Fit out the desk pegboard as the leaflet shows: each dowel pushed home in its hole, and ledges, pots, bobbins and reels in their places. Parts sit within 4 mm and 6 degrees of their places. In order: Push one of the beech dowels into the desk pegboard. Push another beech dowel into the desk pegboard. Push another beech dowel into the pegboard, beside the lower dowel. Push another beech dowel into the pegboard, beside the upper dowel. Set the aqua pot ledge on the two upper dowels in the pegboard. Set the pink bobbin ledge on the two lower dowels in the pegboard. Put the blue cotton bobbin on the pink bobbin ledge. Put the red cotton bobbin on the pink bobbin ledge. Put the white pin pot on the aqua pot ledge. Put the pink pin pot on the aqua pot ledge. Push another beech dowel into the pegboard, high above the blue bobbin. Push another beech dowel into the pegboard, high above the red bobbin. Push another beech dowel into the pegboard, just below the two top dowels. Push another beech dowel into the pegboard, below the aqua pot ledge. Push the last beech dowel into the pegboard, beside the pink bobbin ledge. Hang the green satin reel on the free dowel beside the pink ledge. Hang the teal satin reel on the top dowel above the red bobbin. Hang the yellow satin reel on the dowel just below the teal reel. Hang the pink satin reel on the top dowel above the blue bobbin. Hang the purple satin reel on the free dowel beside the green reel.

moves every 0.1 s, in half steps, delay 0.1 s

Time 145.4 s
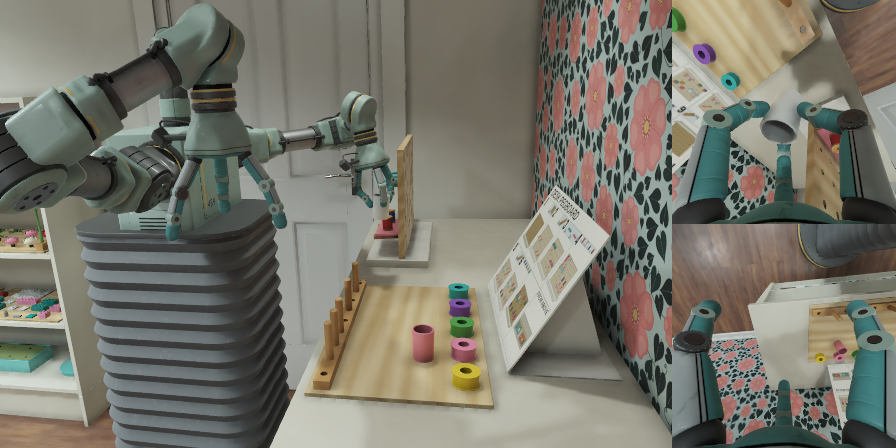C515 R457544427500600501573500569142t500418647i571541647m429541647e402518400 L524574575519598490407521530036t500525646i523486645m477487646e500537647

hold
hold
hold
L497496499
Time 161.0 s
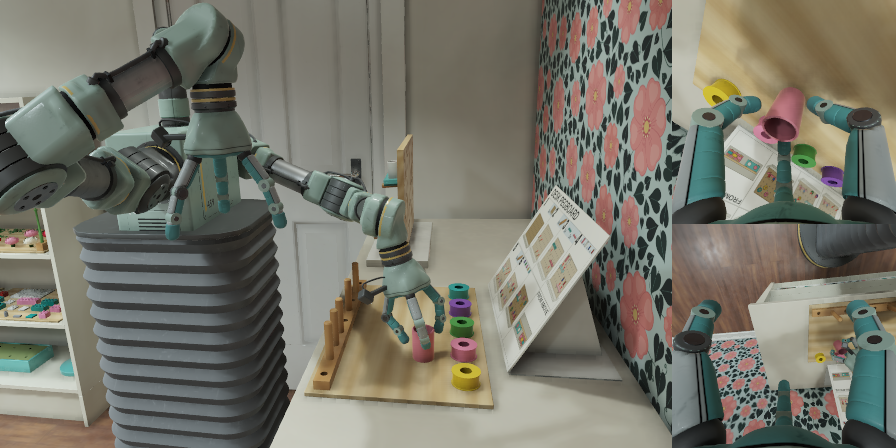C515 R458544428500600500572500569142t500418647i571541647m429541647e403517400 L534617473527595485417531547059t500538647i533481647m467481646e500566551

Lt500498500i498501500m502501500
L498500504t500494498i492504498m508504498
L498500504t500494500i495503500m504502500
L498502504t500496500i496502500
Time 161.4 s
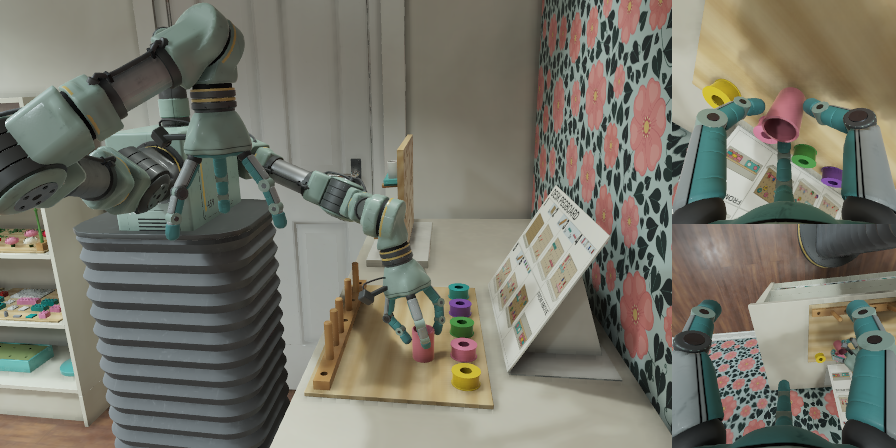C515 R458544428500600500572500569142t500418647i571541647m429541647e403517400 L534617473527595485417531547050t500533646i528483646m471484646e500566551

Lt500497501i497502501m502501501
L498502504i499501500m501500500
Lt500494498i493504497m507504497
Lt500489496i487508494m513508495
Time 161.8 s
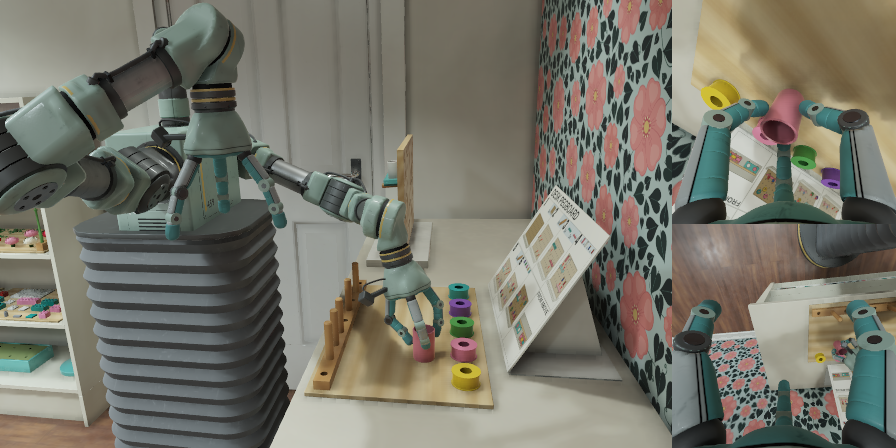C515 R458544428500600500572500569142t500418647i571541647m429541647e403517400 L534618474527595485417531547040t500528647i524486647m475485646e500566551

Lt500487495i484509493m516509493
hold
Lm514508494
Lt500489496
hold
L498490501
